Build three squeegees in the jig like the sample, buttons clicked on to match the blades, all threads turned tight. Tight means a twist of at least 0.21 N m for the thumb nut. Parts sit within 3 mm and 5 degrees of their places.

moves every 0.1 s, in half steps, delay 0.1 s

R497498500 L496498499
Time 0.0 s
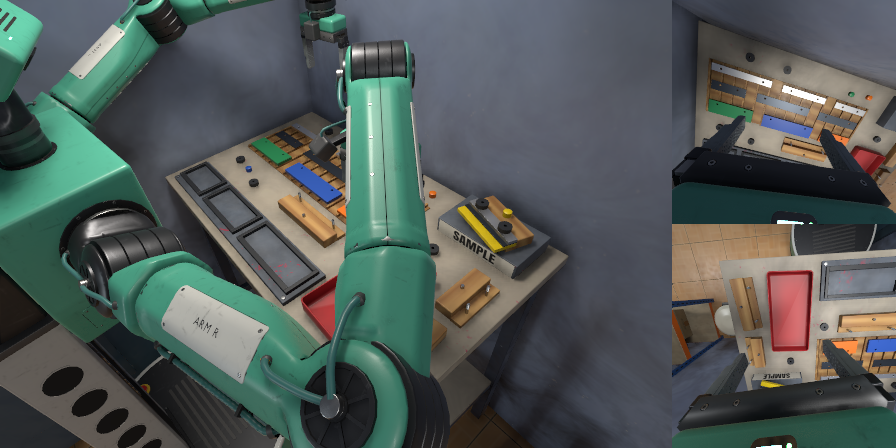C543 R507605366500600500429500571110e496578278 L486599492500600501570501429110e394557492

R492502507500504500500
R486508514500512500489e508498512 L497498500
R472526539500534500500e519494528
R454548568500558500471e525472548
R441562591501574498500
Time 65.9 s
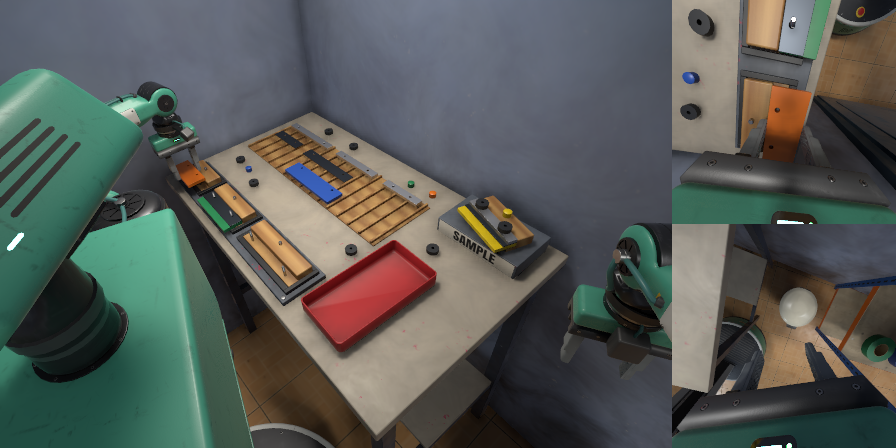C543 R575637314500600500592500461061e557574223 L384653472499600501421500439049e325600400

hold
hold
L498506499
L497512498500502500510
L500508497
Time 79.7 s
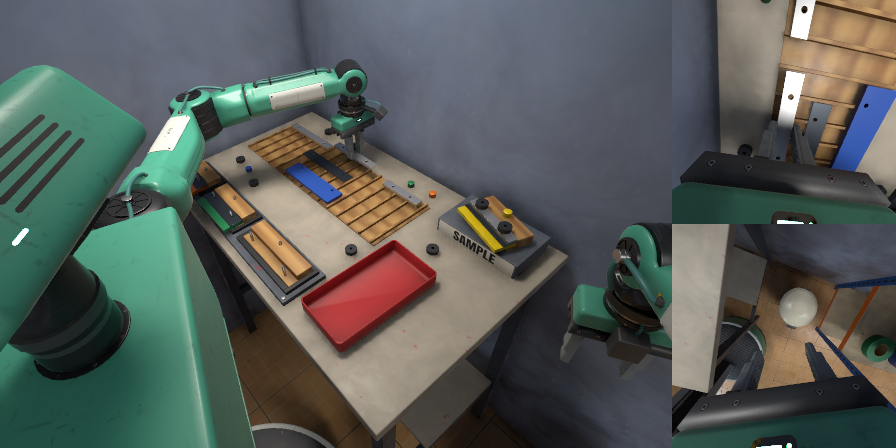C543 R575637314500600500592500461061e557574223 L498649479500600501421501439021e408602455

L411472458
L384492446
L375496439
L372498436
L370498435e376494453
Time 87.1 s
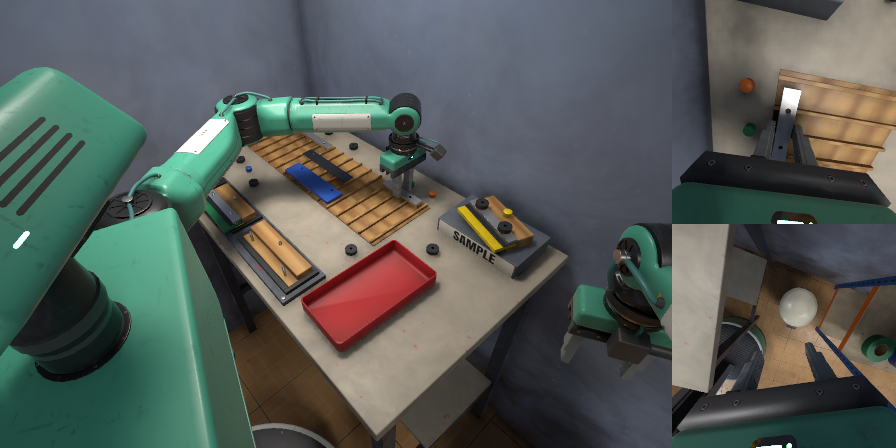C543 R575637314500600500592500461061e557574223 L528661445501600501421501439026e435606453

hold
hold
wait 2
L497480498
L497460498
L490436500e499474502
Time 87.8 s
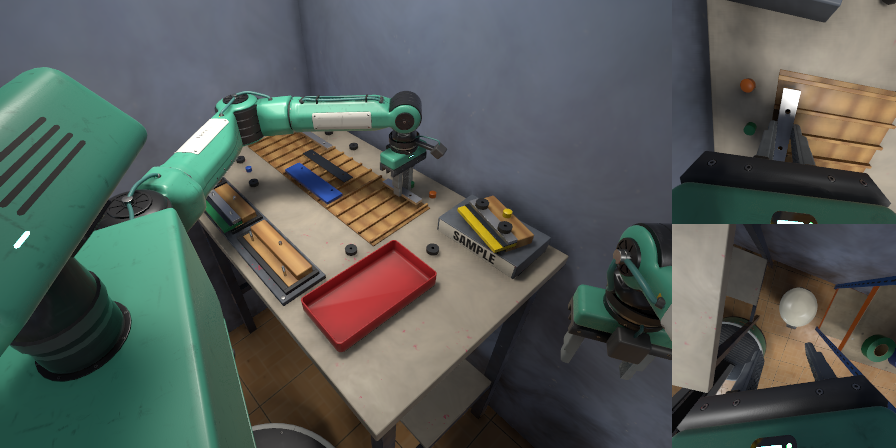C543 R575637314500600500592500461061e557574223 L528659445500600501421501439021e435606453

L476422504
L437442511
L401474518
L375492526
L362496529
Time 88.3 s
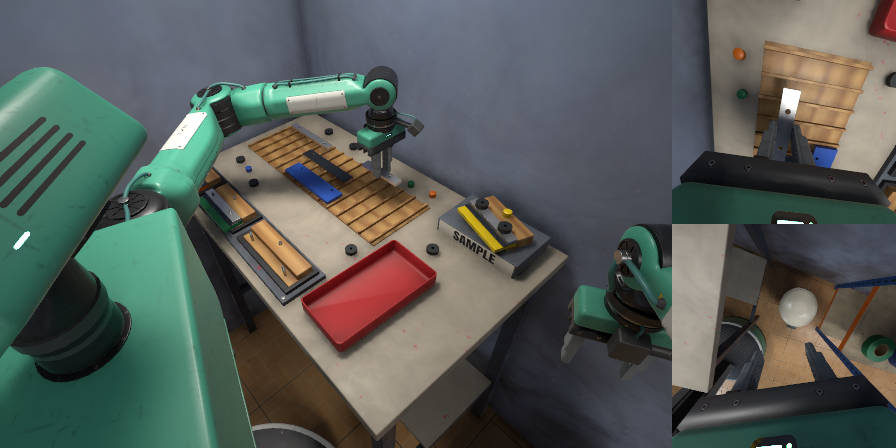C543 R575637314500600500592500461061e557574222 L508646449501600501421501439021e415601455

L360498529
L360498529
L360498529
L358498528
L359498526e373494450
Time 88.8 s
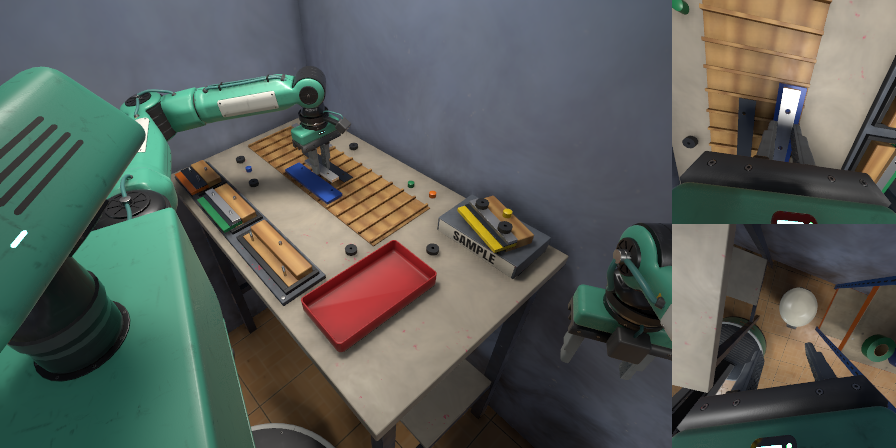C543 R575637314500600500592500461061e557574223 L470646457501600501421501439021e377599448

L361498527e380498443
L361498527e387498433
L360498529e395498427
L360498529e403502423
L361498527
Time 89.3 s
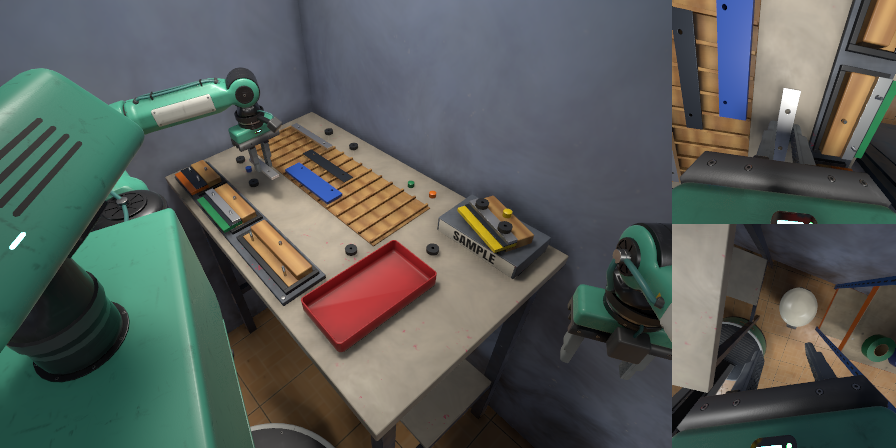C543 R575637314500600500592500461061e557574223 L431646465500600501421501439021e346599428

L361498527
L361498527e433502421
L364496527
L372498526
L404502518
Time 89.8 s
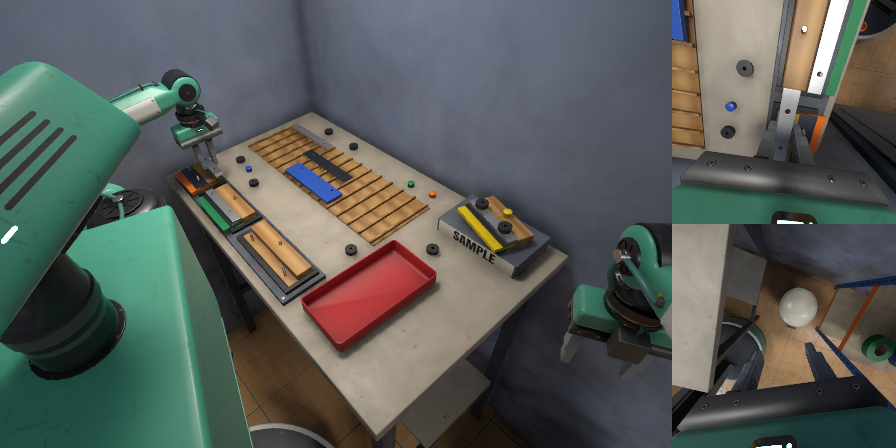C543 R575637314500600500592500461061e557574223 L397647471500600501421500439021e331599410

L440504511e486504476
L473510504
L494512501
L498506499
L500500497
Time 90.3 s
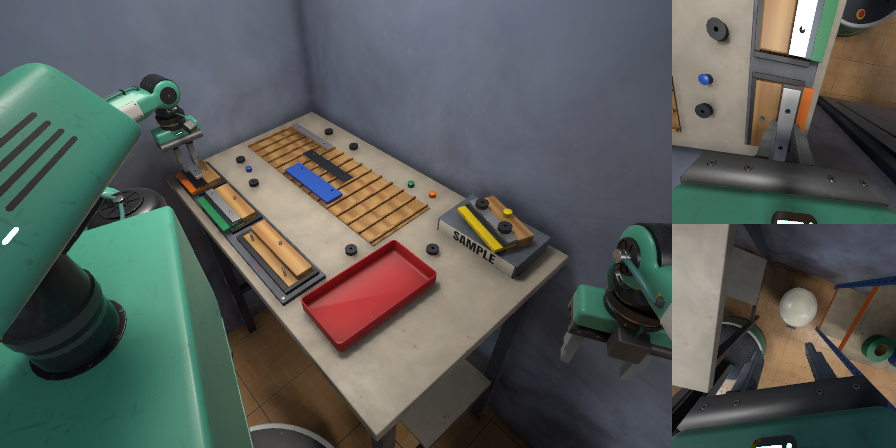C543 R575637314500600500592500461061e557574223 L386649474499600501421500439021e326599403

hold
hold
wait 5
L498500499501500498500
L498504499
L500506497
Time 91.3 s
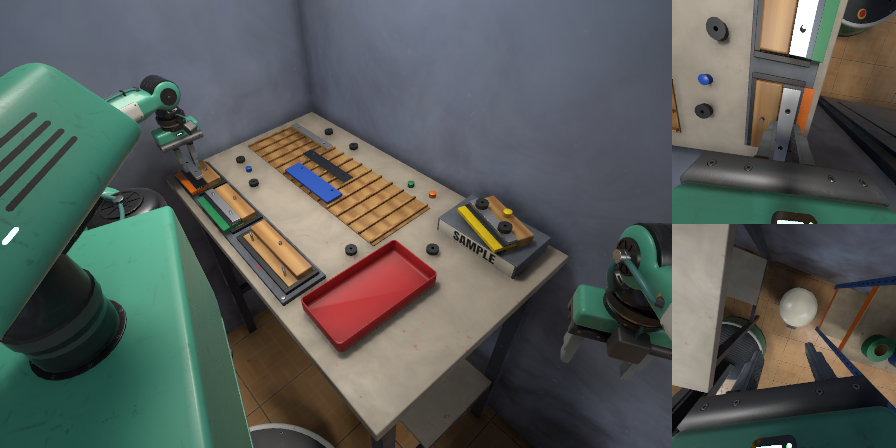C543 R575637314500600500592500461061e557574223 L386650474500600501421501439021e326600403

L500508497
L500508497
L500506497
L498506496
L498506496
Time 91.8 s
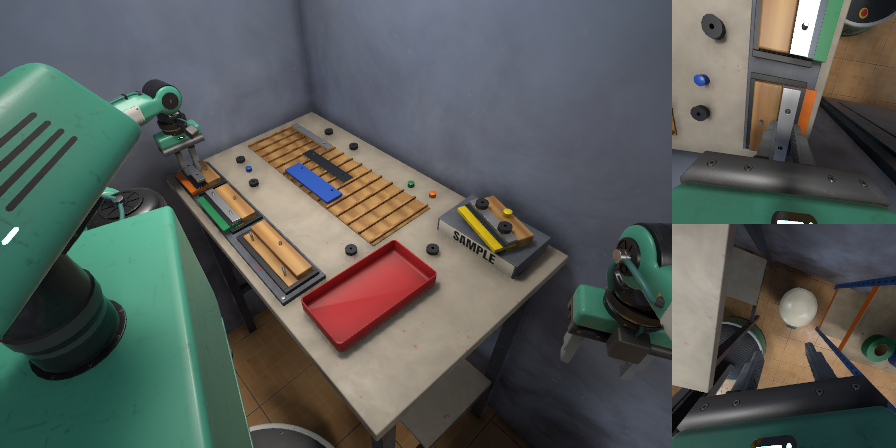C543 R575637314500600500592500461061e557574223 L386653474500600501421501439021e326600402

hold
hold
L498498499
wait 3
L500504497
L500510497500500500510
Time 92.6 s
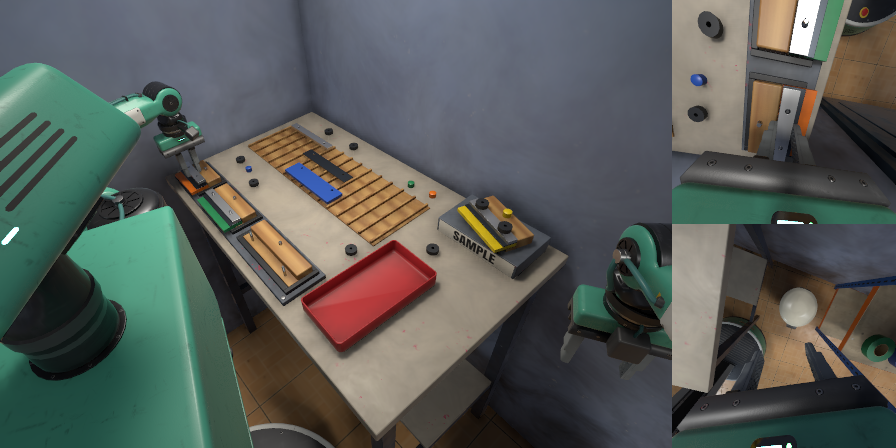C543 R575637314500600500592500461061e557574223 L386654474500600501421501439021e326600402

L500508497
hold
hold
L498494499
L498484499
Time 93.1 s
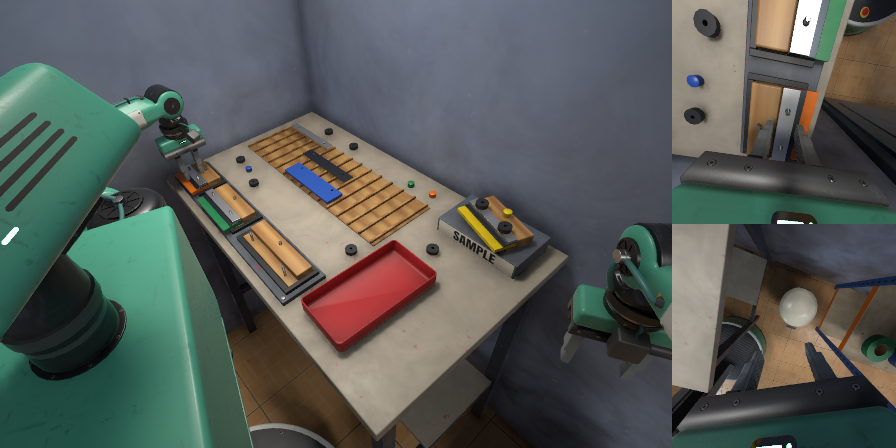C543 R575637314500600500592500461061e557574223 L386655474500600501421501439031e326600402

L501472498500498500500
L512462504500492500500e508500516
L530460516500484500500
L563474537500466500500
L592490555500450500500
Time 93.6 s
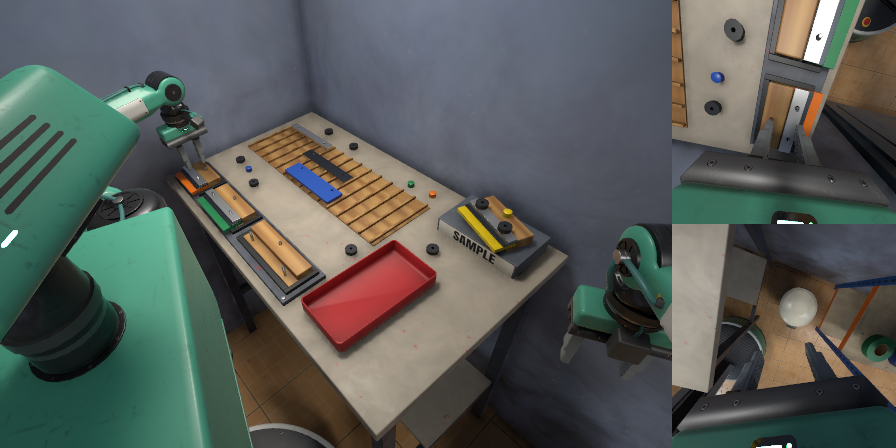C543 R575637314500600500592500461061e557574223 L393647478500600501430501428031e331599410

L611496566500440500500e580502602
L616498566500436500503e590506599
L617496568500436500500e597502593
L616496566500436500500e605498586
L616496566503436500500e610506580
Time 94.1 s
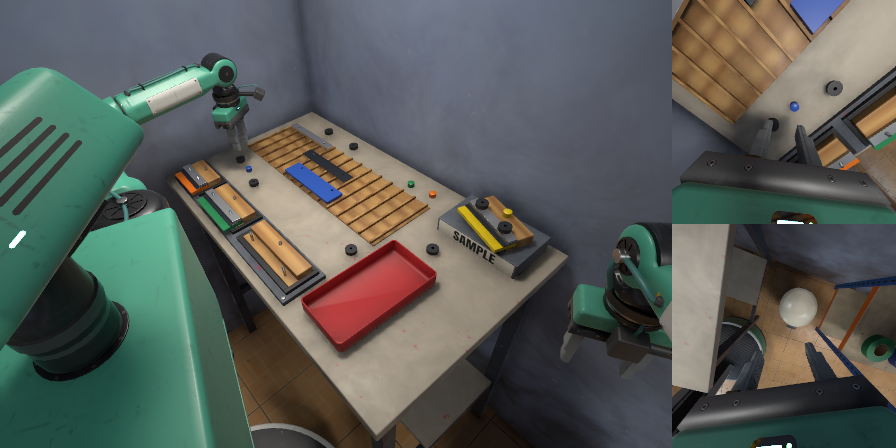C543 R575637314500600500592500461061e557574223 L425647498500600500482500402034e355599436

L617496568503436500503
L616496569503434500500
L616498569502434501500
L616496569502436501500
L615496568503436500500
